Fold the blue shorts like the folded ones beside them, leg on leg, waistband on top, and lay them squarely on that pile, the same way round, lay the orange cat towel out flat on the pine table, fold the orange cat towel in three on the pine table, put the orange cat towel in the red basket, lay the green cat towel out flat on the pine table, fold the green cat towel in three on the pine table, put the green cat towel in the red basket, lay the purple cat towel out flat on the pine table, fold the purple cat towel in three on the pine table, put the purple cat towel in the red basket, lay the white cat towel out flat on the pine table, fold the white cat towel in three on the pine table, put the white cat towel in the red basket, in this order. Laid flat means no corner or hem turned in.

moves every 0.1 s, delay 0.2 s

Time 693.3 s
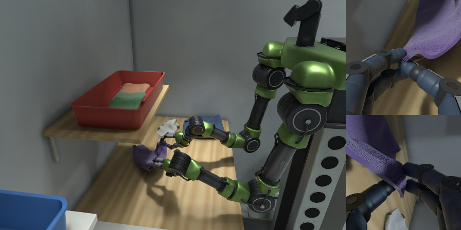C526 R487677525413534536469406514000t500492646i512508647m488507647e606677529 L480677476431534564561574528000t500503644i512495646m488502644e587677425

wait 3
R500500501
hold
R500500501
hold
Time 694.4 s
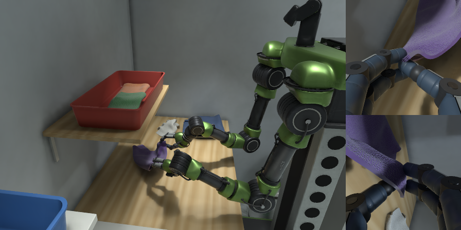C526 R487678525414535537468406514000t500492646i512508647m488507647e606677528 L480677475430534563561574528000t500503644i512495646m488502644e588677425

B460500500
L505496500 B462500500
B474500499
hold
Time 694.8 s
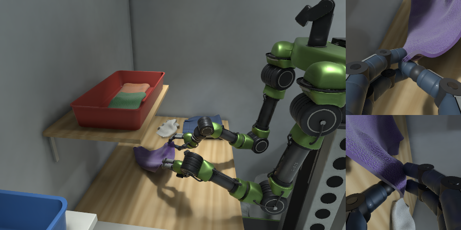C526 R501677523413534537469406514000t500492646i512508647m488507647e617677527 L494677474430534563561574528000t500503644i512495646m488502644e599677424

hold
L495504501
hold
hold
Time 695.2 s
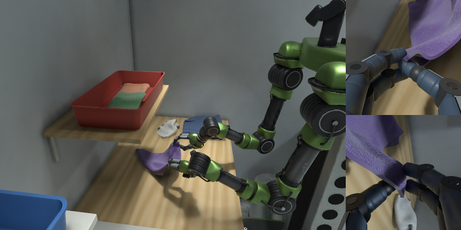C526 R504678523414535537468406514000t500492646i512508647m488507647e623677526 L497677474430534563561574528000t500503644i512495646m488502644e605677423

hold
hold
hold
hold
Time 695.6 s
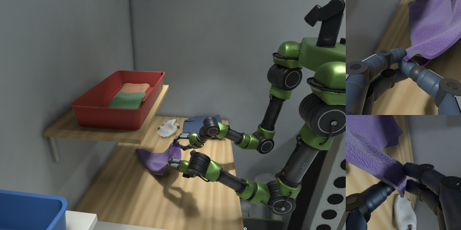C526 R505677523414534537469406514000t500492646i512508647m488507647e623677526 L498677473430534563561574528000t500503644i512495646m488502644e605677423

hold
hold
hold
hold
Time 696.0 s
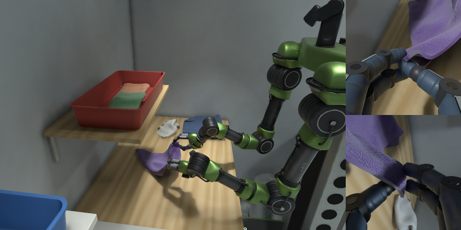C526 R505677523414535537468406514000t500492646i512508647m488507647e623677526 L498677474430534563561574528000t500503644i512495646m488502644e605677423

R500499500 L500499500
R500496500e499497500 L500496500e499496500
R501492500e499492500 L501491500e499492500
R501486500e500487500 L501486500e500487500
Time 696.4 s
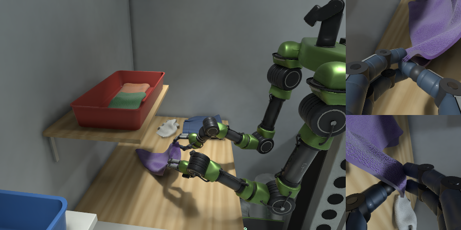C526 R505677523414535537468406514000t500492646i512508647m488507647e623677526 L497677473430534563561574528000t500503644i512495646m488502644e605677423

R502482500e500482500 L502482500e500482500
R501477500e499478500 L501477500e500478500
R501472500e499475500 L501472500e499475500
R501468500e497473499 L501468500e497473500
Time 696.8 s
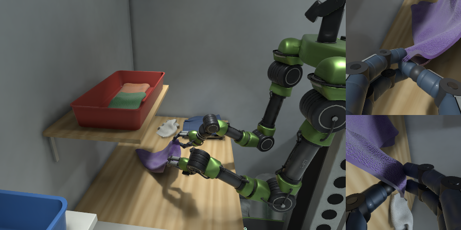C526 R505673523414534537468406514000t500492646i512508647m488507647e623674526 L498672473430534563561574528000t500503644i512495646m488502644e605673423

R501468500e498473499 L501468500e498473500
R501470500e498473500 L501470500e498473500
R501472500e499473500 L501472500e499473500
R501473500e499473500 L501473500e499473500
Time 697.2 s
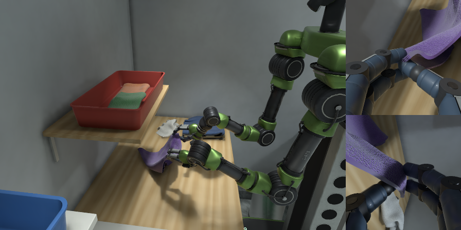C526 R505661523414535537468406514000t500492646i512508647m488507647e623663526 L498661473430534563561574528000t500503644i512495646m488502644e605662423

R501473500e499473500 L501473500e499473500
R501472500e499473500 L501472500e499473500
R501473500e500473500 L501473500e499473500
R501472500e499473500 L501472500e499473500
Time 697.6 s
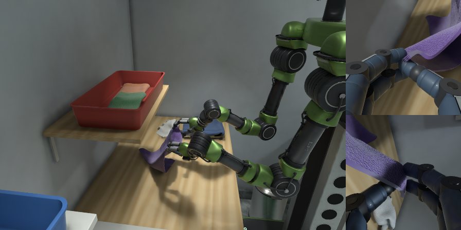C526 R505652523414535537468406514000t500492646i512508647m488507647e622653526 L498652473430534563561574528000t500503644i512495646m488502644e605653423

R501474500e500473500 L501473500e500473500
R501472500e499473500 L501472500e499473500
R501473500e500473500 L501473500e500473500
R501472500e499473500 L501472501e499473500
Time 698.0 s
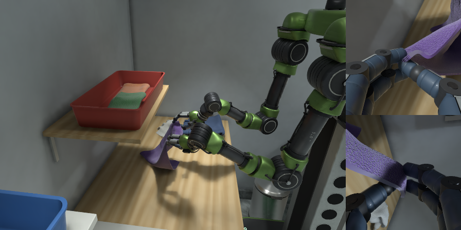C526 R505643523414535537468406514000t500492646i512508647m488507647e623644526 L497642473430534563561574528000t500503644i512495646m488502644e605644423

R501473500e500473500 L501473501e500473500
R501472501e499473500 L502472500e499473500
R501473501e500473500 L501473500e500473500
R501473500e500473500 L501473500e500473500
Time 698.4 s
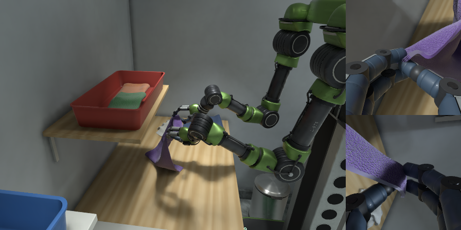C526 R505635523414534537468406514000t500492646i512508647m488507647e622637526 L497634474430534563561574528000t500503644i512495646m488502644e605637423

R501473500e499473500 L501473500e499473500
R501472500e499473500 L501472500e499473500
R501472500e499473500 L501472500e499473500
R501472500e499473500 L501472500e499473500
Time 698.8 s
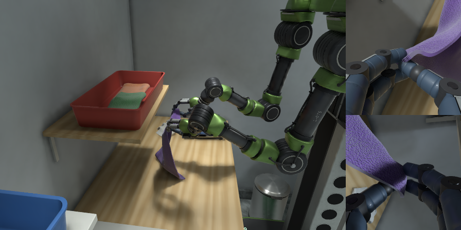C526 R505626523414535537468406514000t500492646i512508647m488507647e623628526 L498625474430534563561574528000t500503644i512495646m488502644e605627423

R502473500e500473500 L502473500e500473500
R502472500e499473500 L502472500e499473500
R502473500e500473500 L501473500e499473500
R501473500e499473500 L501473500e499473500
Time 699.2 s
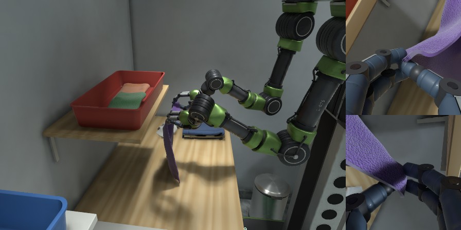C526 R505616523414535537468406514000t500492646i512508647m488507647e622619526 L498616473430534563561574528000t500503644i512495646m488502644e605618423

R501473500e499473500 L501473500e499473500
R501474500e500473500 L501474500e500473500
R501477500e501473500 L501477500e501473500
R501482500e502477501 L501482500e501477500
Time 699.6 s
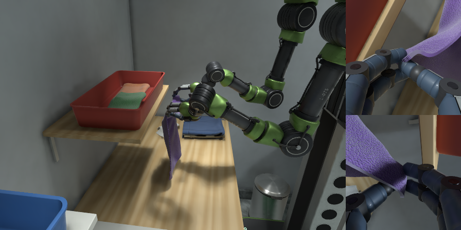C526 R505607523414535537468406514000t500492646i512508647m488507647e623610526 L498607473430534563561574528000t500503644i512495646m488502644e605609423

R501488500e501484500 L502487500e501484500
R502493500
hold
hold
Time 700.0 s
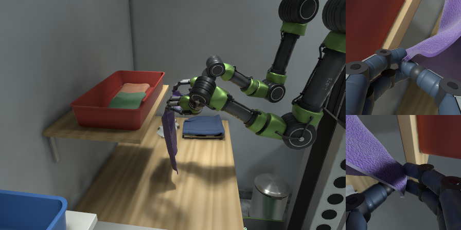C526 R505602523414534537468406514000t500492646i512508647m488507647e623602526 L498601473430534563561574528000t500503644i512495646m488502644e605601423

hold
hold
hold
hold
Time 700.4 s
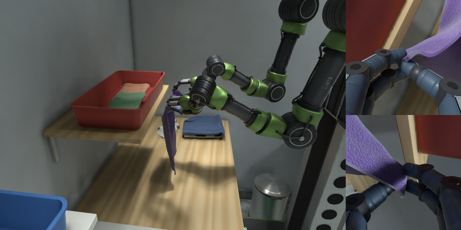C526 R505601523414535537468406514000t500492646i512507647m488507647e623601526 L498601473430534563561574528000t500503644i512495646m488502644e605601423

hold
hold
hold
hold
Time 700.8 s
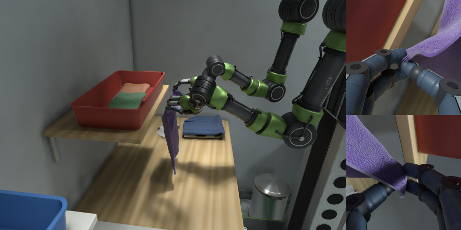C526 R505601523414534537468406514000t500492646i512507647m488507647e623601526 L498601473430534563561574528000t500503644i512495646m488502644e605601423

hold
hold
hold
hold
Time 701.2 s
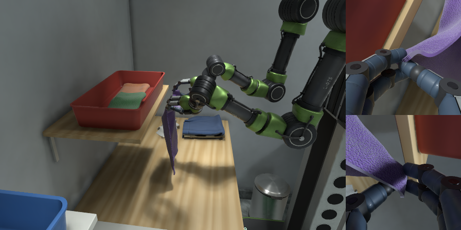C526 R505601523414534537468406514000t500492646i512507647m488507647e623601526 L498601473430534563561574528000t500503644i512495646m488502644e605601423

hold
hold
hold
hold
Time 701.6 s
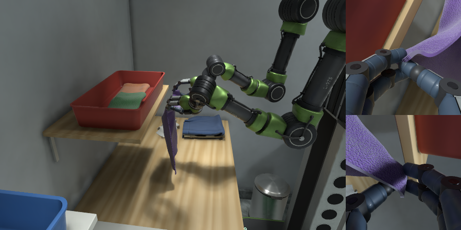C526 R505601523414534537468406514000t500492646i512507647m488507647e623601526 L498601473430534563561574528000t500503644i512495646m488502644e605601423

hold
hold
hold
R501499501 L501499500
L501499499
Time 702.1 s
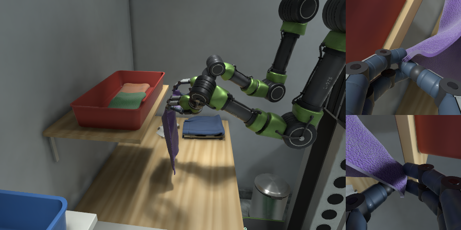C526 R505601523414534537468406514000t500492646i512507647m488507647e623601526 L498601473430534563561574528000t500503644i512495646m488502644e605601423

R501499502 L501499498
R501499502 L501499498
R502499503 L501499498
L501499498
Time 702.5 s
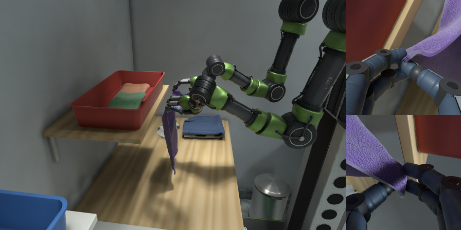C526 R505601524414534537468406514000t500492646i512507647m488507647e623601526 L498601473430534563561574528000t500503644i512495646m488502644e605601423

R502500502 L501499498
R502499502 L501499498
R501499503 L501499498
R501499503 L501499498
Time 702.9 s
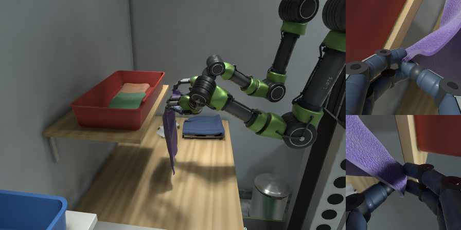C526 R505601524414534537468406514000t500492646i512507647m488507647e624601526 L497601472430534563561574528000t500503644i512495646m488502644e605601423

L500499498
R502499502 L500499498
R502499502 L501499498
R502499502 L501500497
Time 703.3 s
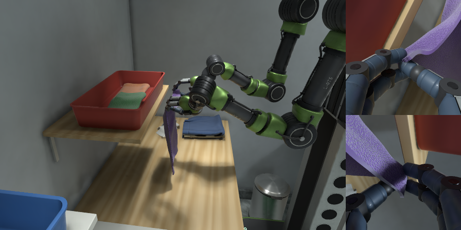C526 R505601525414535537468406514000t500492646i512507647m488507647e624601527 L497601472430534563561574528000t500503644i512495646m488502644e605601423

R502499502
R502499502 L501499498
R501499502 L501499499
L501499499
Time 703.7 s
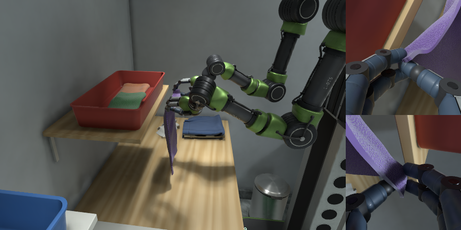C526 R505601526414535537468406514000t500492646i512507647m488507647e624601527 L497601471430534563561574528000t500503644i512495646m488502644e605601423

hold
hold
hold
hold
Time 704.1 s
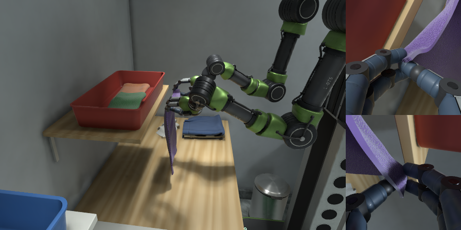C526 R505601526414535537468406514000t500492646i512507647m488507647e624601527 L497601471430534563561574528000t500503644i512495646m488502644e605601422

R498504500 L498504501
R493510501 L493510501
R486519502 L486518502
R481524503 L481524503
R477527503 L478528504
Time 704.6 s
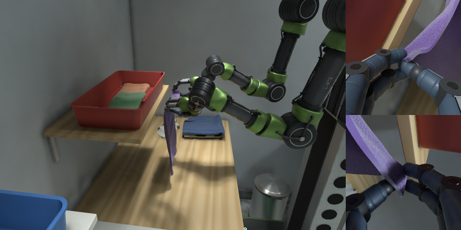C526 R504602526414535537468406514000t500492646i512507647m488507647e624601527 L496602471430534563561574528000t500503644i512495646m488502644e605600423

R477528503500501500500 L479528504499499501500
R486530502 L488530502498498501500
R499531500500501500500 L500531500498498501500
R514529498500501500500 L515529498498498501500
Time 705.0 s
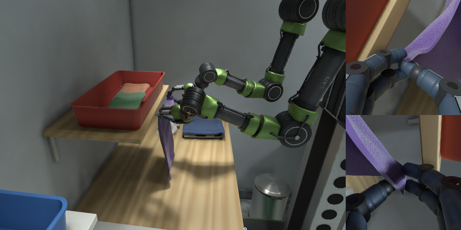C526 R496611527414534537469406514000t500492646i512507647m488507647e620601526 L489611472430534563561574528000t500503644i512495646m488502644e601600423

R524526497500502499500 L525526497498498501500
R530523496499501498500 L532523496497498500500
R532521496499501498500 L533521496497498499500
R531522495498501497500 L532522496497499498500
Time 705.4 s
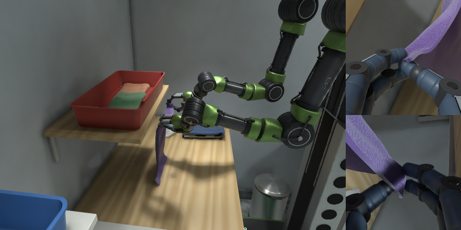C526 R498622527415535539468406514000t500492646i512507647m488507647e623601527 L491622471428535560560576527000t500503644i512495646m488502644e606601423

R529523495 L531523496498499498500
R529525496498501497500 L530525496498499498500
R529526496499500497500 L530525495498499498500
R529526496499500497500 L529525495497500498500
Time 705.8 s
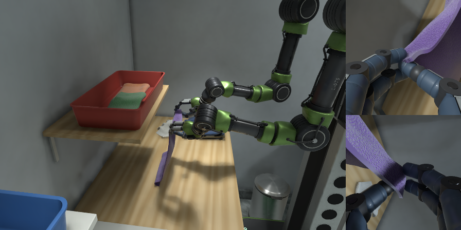C526 R509629525416538539466407516000t500492646i512507647m488507647e632602529 L502630470428538558560575526000t500503644i512495646m488502644e616602422

R529526496499500497500 L530526496497500497500
R529526496498501497500 L529526496497500497500
R529526496498501497500 L529526496497500497500
R528526496498500497500 L529526496497500498500
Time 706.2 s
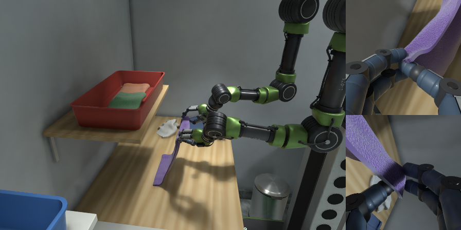C526 R519640524418542539462409518000t500492646i512507647m488507647e642602532 L513640468429542556563574524000t500503643i512495646m488502644e628602420

R528526496498500497500 L529526496498499498500
R528526496498500497500 L529527496498499497500
R529526496498500497500 L529526496498499497500
R528527496499500497500 L528526496498500498500
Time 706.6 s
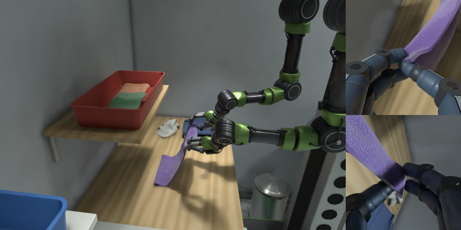C526 R529649523420546539459411520000t500492646i512507647m488507647e648602534 L522649467430546554565573522000t500503643i512495646m488502644e636601419

R528527496499500497500 L529527496498500498500
R528527496498500497500 L528527496497500498500
R528526496498500497500 L529527496497500497500
R528527496498500496500 L528526496497500497500
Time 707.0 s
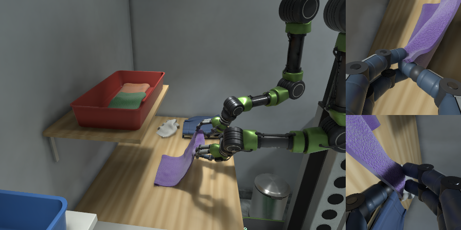C526 R537657521421549538456413521000t500492646i512507647m488507647e652601536 L530657466431549553566572521000t500502643i512495646m488502644e641601417

R528527496498500496500 L528527496498500497500
R527527496498500496500 L528527496497500497500
R527527496498501496500 L528527496497499497500
R527527496498501496500 L528527496497499497500
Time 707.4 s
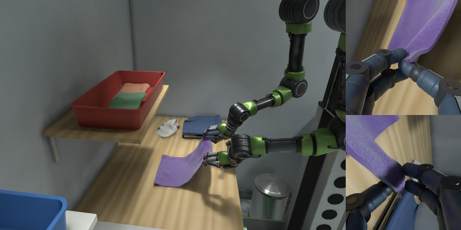C526 R546667520423553537453415523000t500492646i512507647m488507647e656600539 L540667465432553552569570518000t500502643i512495646m488502644e646599416

R527527496498501496500 L528528496497499497500
R527528496498500496500 L527528496497500497500
R526528496498500496500 L527527496497500496500
R527527496497500496500 L527527496497500496500
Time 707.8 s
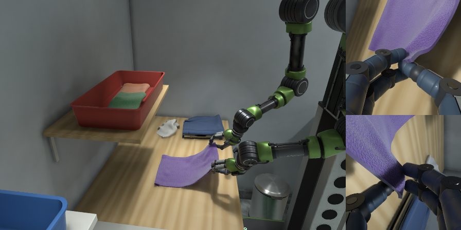C526 R556676519426557537449418525000t500492646i512507647m488507647e658599542 L549676463434557549571568517000t500502643i512495646m488502644e650598414

R527527496497501495500 L527527496496499496500
R527526496497501495500 L528527496496499496500
R527526497497501495500 L529526496496499496500
R525523497497500496500 L527523496496499497500
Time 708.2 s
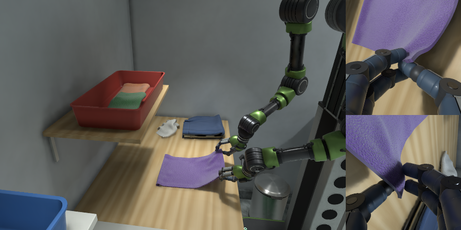C526 R566687517430562536445421528000t500492646i512507647m488507647e659599545 L560687462436562546574565514000t500502643i512495646m488502644e653597411

R523520497498501496500 L525519496497500497500
R519515497 L520514497497499498500
R514510497499501498500 L515510498
R509506499 L509506498
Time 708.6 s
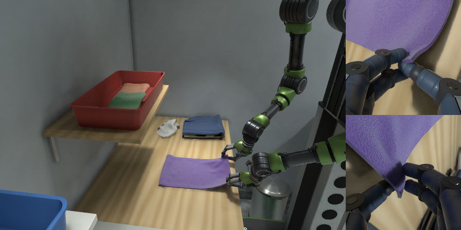C526 R574694517433565535442424530000t500492646i512507647m488507647e659598546 L568694461438566543576563513000t500502643i512495646m488503644e653596408

hold
hold
hold
hold
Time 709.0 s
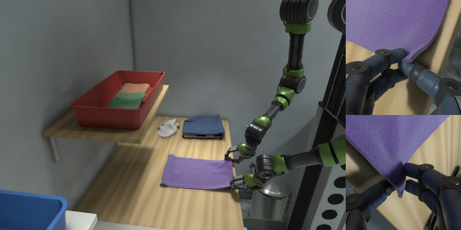C526 R577697516434567535441426531000t500492646i512507647m488507647e659598547 L572697460439567542577563512000t500502643i512495646m488503644e654596406

hold
L500500501
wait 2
L500500500
hold
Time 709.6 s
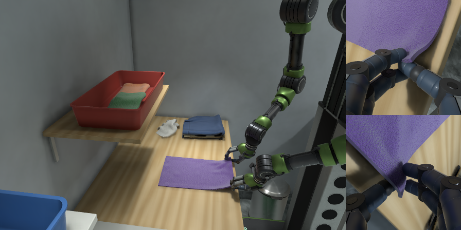C526 R577697516434567535441426531000t500492646i512507647m488507647e659598547 L572697460439567542577563512000t500502643i512495646m488503644e654596406

hold
Rt500531479i500477487m500476486 Lt500476484i500522487m500514491
Rt500515490i500491494m500491494 Lt500492494i500508495m500500498
Rt500494498i500508499m500508499 Lt500512501i500490499m500483502
Rt500487499i500514500m500514500 Lt500520502i500484500m500481502
Rt500485501i500515501m500515501 Lt500522503i500482501m500481503
Rt500489501i500510501m500511501
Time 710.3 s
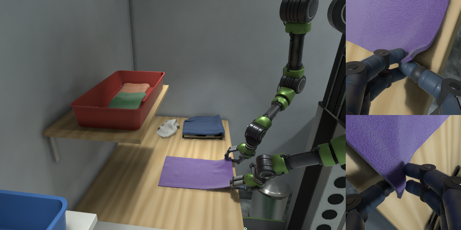C526 R577697516434567535441426531003t500490644i512510645m488510646e659598547 L572697460439567542577563512000t500506643i512492646m488496644e654596406

Rt500496500i500504500m500504500 Lt500505501i500496501
Ri500500499 Lt500499500m500497500
Rt500501500i500499500m500499500 Lt500498500i500501500
hold
R500499499
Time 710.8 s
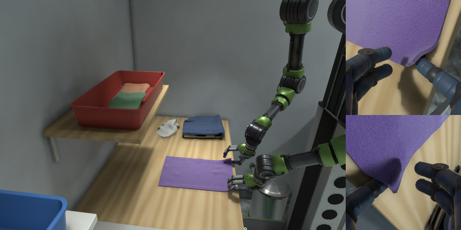C526 R577697516434567535441426531027t500478645i512521646m488522647e659598547 L572697460439567542577563512027t500523645i512478647m488479646e654596406

L500499499
R502499499 L500499498
R503499500 L501499497
R505499500 L503499497
R507499500 L505499496
R510499500 L507499495
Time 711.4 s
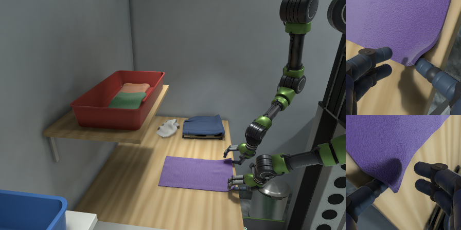C526 R578697516434567535441426532026t500478645i512521647m488521647e659598548 L572697460439567542577563512027t500522645i512479647m488479646e655596407

R513500500 L509499494500500501500
R515499500 L510498493
R516499500 L511498492
R515497500 L511496492
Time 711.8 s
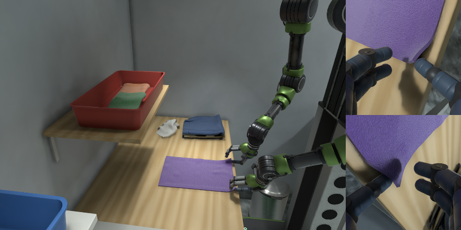C526 R581697516434567535441426531026t500478645i512521647m488521647e659598550 L574697458439567542577563512027t500522645i512479647m488479646e656595406

R515496500 L511495493
R512495501 L509496495
hold
hold
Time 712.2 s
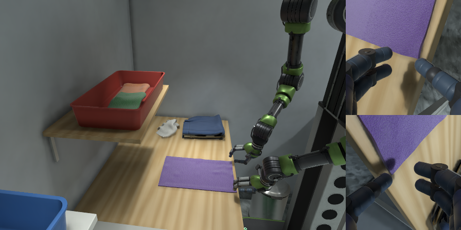C526 R586696516434567535441426531026t500478645i512521647m488521647e660596556 L578695455438567542577563512027t500522645i512479647m488479646e661593406

hold
hold
hold
R500498501502497498500t500496500i500504500m500504500 L500498499497502500500t500504500i500496500m500495500
R499496503503494496500t500488500i500512500m500512500 L498496497494505500500t500512500i500488500m500488500
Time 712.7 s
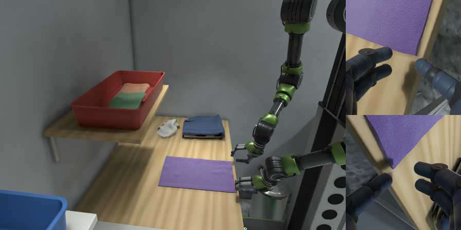C526 R588695516434567535441426532026t500478645i512521647m488521647e660596556 L578695455438567542576563512027t500522645i512479647m488479646e662593406

R497493506505489492500 L496492496490508500500i500489500
R496491508506485490500 L494490495487511501500
R495489508507482488500 L494489494485512501500
R496489508508481488500 L493489494484512501500
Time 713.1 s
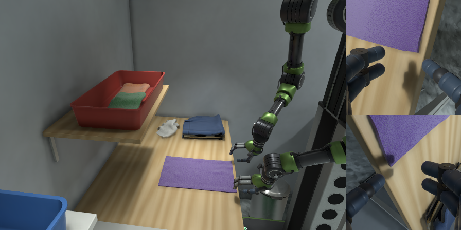C526 R587694517435569532434428523046t500468646i512531647m488531647e661596556 L578693454441570540577564502047t500533646i512469647m488469647e662593405

R495490508508481488500 L493490494483512501500
R495490509508481488500 L493490494483513501500
R495491508508481488500 L493491495483513501500
R495492507508481488500 L493491495484514501500
